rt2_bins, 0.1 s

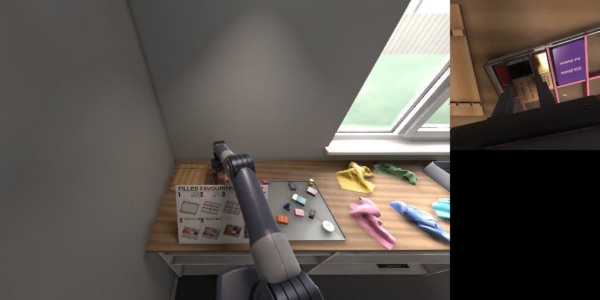R 703 177 60, 0 1 -100, 23 -97 -1, 35. Base. Camera 28 153 825, 77 -1 -64, -1 -100 0

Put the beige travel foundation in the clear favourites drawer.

0 128 128 123 128 128 128 255 128 128 128
